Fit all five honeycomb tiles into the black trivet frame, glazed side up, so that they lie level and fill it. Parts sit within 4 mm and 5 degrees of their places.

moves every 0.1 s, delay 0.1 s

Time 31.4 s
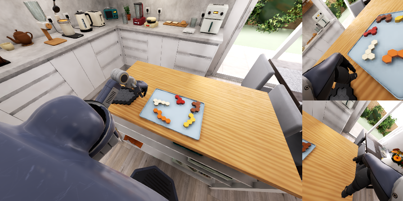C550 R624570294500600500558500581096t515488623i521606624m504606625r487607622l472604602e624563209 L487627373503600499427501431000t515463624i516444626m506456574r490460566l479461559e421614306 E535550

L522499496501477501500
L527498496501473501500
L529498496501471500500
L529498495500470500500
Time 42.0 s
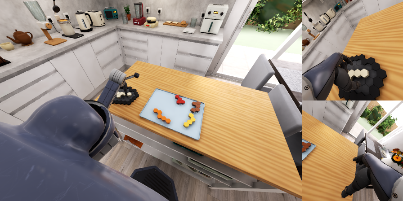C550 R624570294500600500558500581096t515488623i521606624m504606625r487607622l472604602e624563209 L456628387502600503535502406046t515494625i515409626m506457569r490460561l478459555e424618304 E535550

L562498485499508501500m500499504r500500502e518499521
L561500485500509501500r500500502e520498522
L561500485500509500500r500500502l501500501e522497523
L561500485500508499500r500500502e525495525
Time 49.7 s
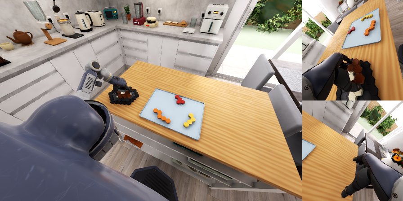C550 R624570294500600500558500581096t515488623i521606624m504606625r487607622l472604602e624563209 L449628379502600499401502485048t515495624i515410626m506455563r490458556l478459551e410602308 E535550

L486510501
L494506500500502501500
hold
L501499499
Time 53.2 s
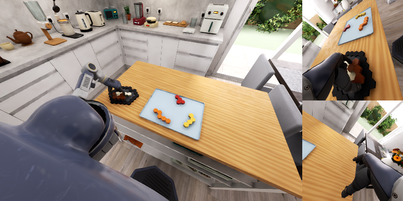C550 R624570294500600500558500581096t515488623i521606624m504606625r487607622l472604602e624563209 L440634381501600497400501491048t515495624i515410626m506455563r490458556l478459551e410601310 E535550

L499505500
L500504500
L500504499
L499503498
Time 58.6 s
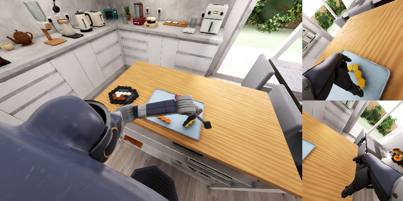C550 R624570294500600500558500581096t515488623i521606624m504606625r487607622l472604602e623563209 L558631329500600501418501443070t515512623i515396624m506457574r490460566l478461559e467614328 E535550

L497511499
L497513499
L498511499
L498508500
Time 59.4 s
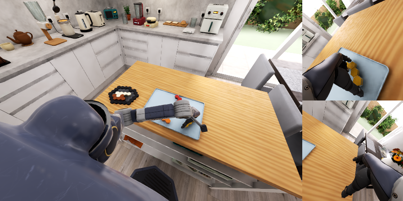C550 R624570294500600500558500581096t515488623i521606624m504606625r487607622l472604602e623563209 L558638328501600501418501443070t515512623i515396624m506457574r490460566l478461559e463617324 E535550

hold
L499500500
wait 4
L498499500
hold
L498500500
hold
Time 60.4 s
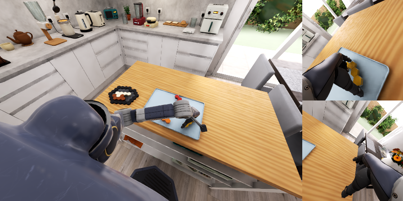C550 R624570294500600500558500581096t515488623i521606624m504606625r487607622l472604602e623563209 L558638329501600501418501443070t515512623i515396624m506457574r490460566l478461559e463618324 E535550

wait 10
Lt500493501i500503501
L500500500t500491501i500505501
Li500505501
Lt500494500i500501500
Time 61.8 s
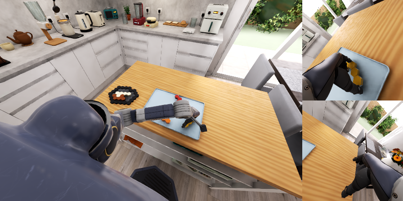C550 R624570294500600500558500581096t515488623i521606624m504606625r487607622l472604602e623563209 L558638329501600501418501443060t515504624i515402626m506457574r490460566l478461559e463618324 E535550

Lt500495501i500499500
Lt500488502i500506501m500500498r500499498l501500498
Lt500482502i500514502m500500497r500500497
L499499500t501482502i501517503m500500497l501500497
Lt501482501i501518503m500500497r500500497
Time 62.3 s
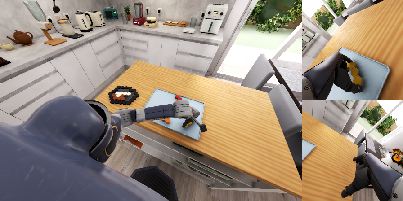C550 R624570294500600500558500581096t515488623i521606624m504606625r487607622l472604602e623563209 L558638329501600501418501443058t515501625i515401626m506456572r490460564l479461558e463618324 E535550

L499498500m500500497r500500497l501500498
L499490499m500500497r500500497l500500498
L497481501500498499500m500500497r500500497l500500498
L485475507500490500500e501492508
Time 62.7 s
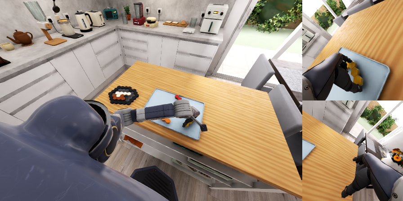C550 R624570294500600500558500581096t515488623i521606624m504606625r487607622l472604602e623563209 L558637329501600501418501443057t515501625i516402626m506456568r490460561l479461555e464617325 E535550

L471473515500481500500m500500497r500499497l500499498e497494506
L458481523500474500500e488501499
L450491527500471500500e481507492
L446497529500470501500i500518502m500499498r500499498l500499498e478509488
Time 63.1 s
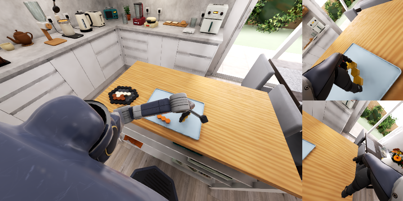C550 R624571294500600500558500581096t515488623i521606624m504606625r487607622l472604602e623563209 L547627335501600501435502424057t515501625i516402626m506456565r490459558l479460553e462616326 E535550

L446499530500470501500e479508487
L446500529500470501500e480507487
L446501529501470501500r499498499e482506488
L446501530501469501500e484504489
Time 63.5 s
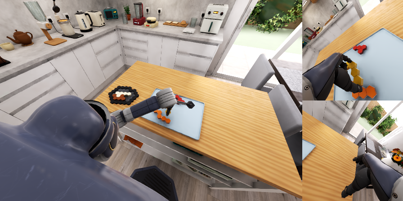C550 R624570294500600500558500581096t515488623i521606624m504606625r487607622l472604602e623563209 L522626350501600501480501402058t515501625i515402626m506455563r490459556l478459551e450620319 E535550

L446500530500469501500e487502492
L446500529500470501500e488501494
L448501528500471501500e490500497
L458500524500476501500e500504494
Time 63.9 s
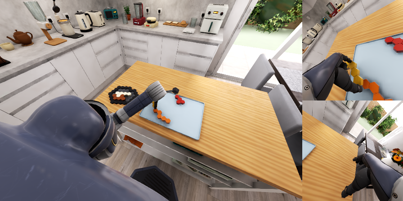C550 R624570294500600500558500581096t515488623i521606624m504606625r487607622l472604602e623563209 L502627361500600501519502402058t515501625i515402626m506455563r490457556l478459551e446621316 E535550

L468499518500482501500e519513485
L473500514500485501500e526515483
L472501514500484501500e520510490
L463500520500479501500e516504498
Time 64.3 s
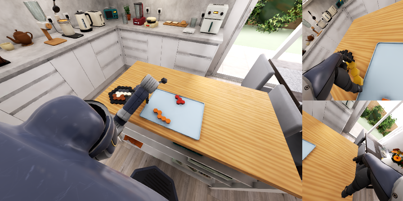C550 R624571294500600500558500581096t515488623i521606624m504606625r487607622l472604602e623563209 L486627370499600500548501412058t515501625i515402626m506455563r490457556l478459551e451625311 E535550

L452500526500474501500e513499505
L447500529500471501500e508494513
L447500530501470501500e503490519
L448500529501470501500e498485523
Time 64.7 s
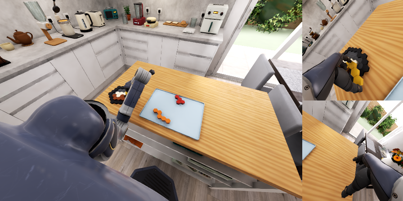C550 R624571294500600500558500581096t515488623i521606624m504606625r487607622l472604602e623564209 L465627382498600499580501440058t515501625i515402626m506455563r490457556l478459551e456624315 E535550

L448501528500471501500e494482525
L453503525500474501500
L462506521501478500500
L474509514501485500500
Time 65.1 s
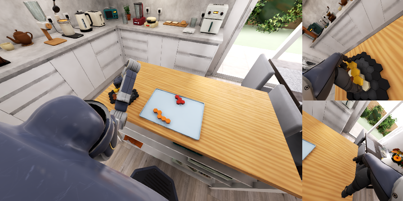C550 R624570294500600500558500581096t515488623i521606624m504606625r487607622l472604602e623563209 L446629393498600497596501473058t515501625i515402626m506455563r490457556l478459551e455618323 E535550

L485510507501492501500
L494506502501497501500
hold
L500499499500500500500
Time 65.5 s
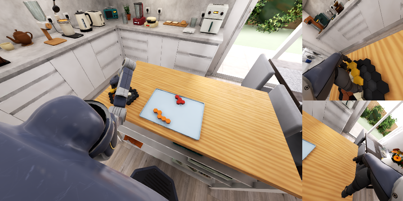C550 R624570294500600500558500581096t515488623i521606624m504606625r487607622l472604602e623563209 L439633397498600498599502488058t515501625i515402626m506455563r490457556l478459551e454616325 E535550

hold
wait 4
L501498499
hold
hold
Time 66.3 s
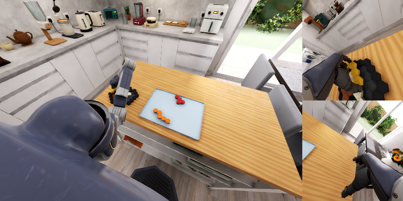C550 R624570294500600500558500581096t515488623i521606624m504606625r487607622l472604602e623563209 L439632397498600497599502488058t515501625i515402626m506455563r490457556l478459551e454615326 E535550

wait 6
L502501499500499500500
L504502499500498500500
L503501499500498500500
hold
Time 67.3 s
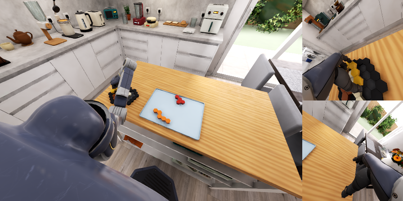C550 R624570294500600500558500581096t515488623i521606624m504606625r487607622l472604602e623563209 L440633397498600497599502490058t515501625i515402626m506455563r490457556l478459551e455615326 E535550

hold
hold
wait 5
L500499500500500499500
hold
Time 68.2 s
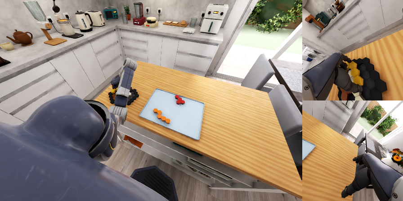C550 R624570294500600500558500581096t515488623i521606624m504606625r487607622l472604602e623563209 L440633397498600497600502491058t515501625i515402626m506455563r490457556l478459551e455615326 E535550

L500501499
L499504499
L499505499
L500504498
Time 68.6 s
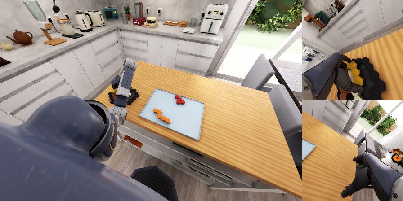C550 R624570294500600500558500581096t515488623i521606624m504606625r487607622l472604602e623563209 L440634398499600497600501490058t515501625i515402626m506455563r490457556l478459551e455615326 E535550

L501504498
L501505498
L500505498
L499504498
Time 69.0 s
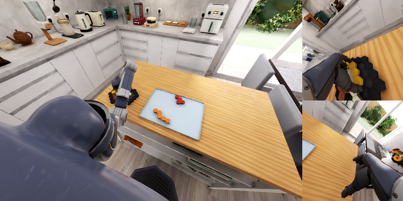C550 R624570294500600500558500581096t515488623i521606624m504606625r487607622l472604602e623563209 L440637397499600497600501491058t515501625i515402626m506455563r490457556l478459551e455616325 E535550

L498503499
hold
hold
hold
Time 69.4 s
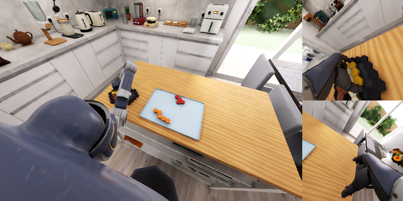C550 R624570294500600500558500581096t515488623i521606624m504606625r487607622l472604602e623563209 L440638397499600497600501491058t515501625i515402626m506455563r490457556l478459551e455617324 E535550

L500498499t500491501i500509502
Lt500501500i500501500
L500497499t500502500i500499500
L500496499500501500500t500503500i500498499
L500489499t500503500i500497499
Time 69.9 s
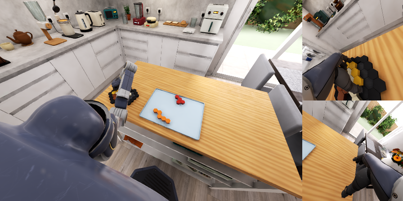C550 R624570294500600500558500581096t515488623i521606624m504606625r487607622l472604602e623563209 L440637397499600497600501490061t515504625i515401626m506455563r490457556l478459551e455617324 E535550

L503482498500502499500t500506499i500496499m500501503r500501502l500501502
L519479495500506499500t500506499i500494498m500500506r501503503l501503503
L537479492500510500500i500494498m500502507r500501505l501502505e520502501
L550486489500512501500m500500506r500501503e537507495
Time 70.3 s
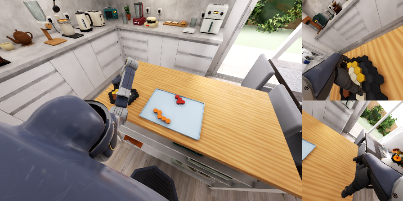C550 R624570294500600500558500581096t515488623i521606624m504606625r487607622l472604602e624563209 L446630396499600497599500484068t515510624i515399625m506456567r490459558l478461553e456616326 E535550

L556494488500513500500t500501500i500496499m500500505r499499505e544508489
L559498488500513500500t500501500r500501505l500500502e541507487
L558499488501513500500m500500502e535505487
L557500487501513500500m500500501r500500502l500500502e530503488
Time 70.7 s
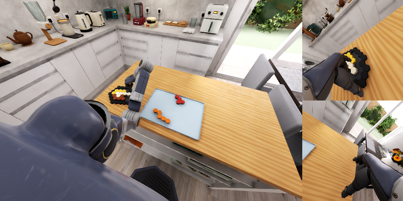C550 R624571294500600500558500581096t515488623i521606624m504606625r487607622l472604602e623563209 L470627391498600498594501465071t515511623i515396624m506456573r490459564l479461557e472619322 E535550

L558500488500513500500r500500501e527500489
L558500488500514500500l501500502e524498492
L558500488500514499500
L558500488500513499500
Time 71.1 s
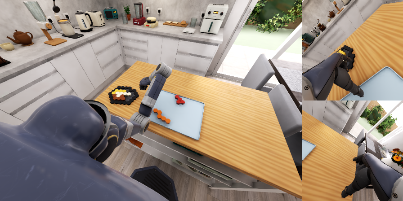C550 R624571294500600500558500581096t515488623i521606624m504606625r487607622l472604602e623563209 L496628386498600499584501446071t515512623i515395624m506456574r490460566l479461559e484620316 E535550

L558500488500513499500
L558500489501513499500
L558499489501514499500
L558499488500514499500
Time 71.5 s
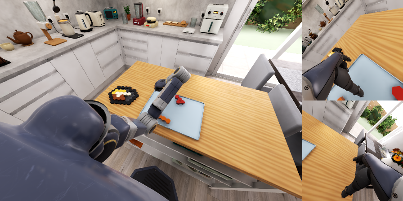C550 R624571294500600500558500581096t515488623i521606624m504606625r487607622l472604602e623563209 L525628380498600500570501429071t515512623i515395624m506456574r490460566l479461559e495616314 E535550

L556500488500513499500
L551502489500512499500
L544504491501511499500
L531507494501508499500
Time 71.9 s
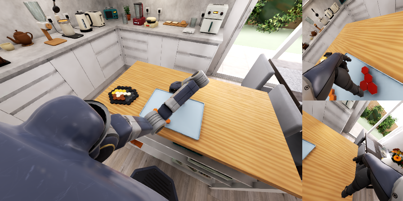C550 R624571294500600500558500581096t515488623i521606624m504606625r487607622l472604602e623563209 L548629376499600501556501417071t515512623i515395624m506456574r490460566l479461559e504611313 E535550

L517508496500505499500
L506505498
hold
hold
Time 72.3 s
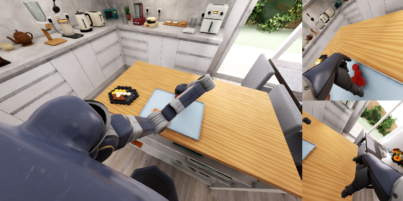C550 R624571293500600500558500581096t515488623i521606624m504606625r487607622l472604602e623563209 L553631375499600501552501415071t515512623i515395624m506456574r490460566l479461559e506610312 E535550

hold
L498500500
hold
L497500501
hold
L497500500
